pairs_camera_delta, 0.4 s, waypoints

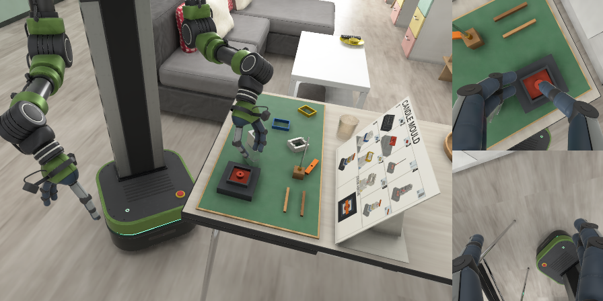R -388 140 817, -1 83 55, -92 -22 32, 126, tips 0 -75 146, 12 74 147, -12 74 147. L 77 -2 974, 19 91 38, -74 38 -55, 32, tips 0 25 145, 12 -24 146, -12 -24 146. Base. Camera 1518, 6 -76 -65

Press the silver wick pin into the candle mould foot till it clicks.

R: position x=+0 y=+0 z=+0 rotation rx=-0.1 ry=+0.0 rz=+0.0 | L: position x=+47 y=-50 z=+0 rotation rx=-20.5 ry=+12.1 rz=-10.1 grip=+3 thumb thumb_x=+0 thumb_y=+1 thumb_z=+0 index index_x=+0 index_y=-2 index_z=+0 middle middle_x=+0 middle_y=-1 middle_z=+0
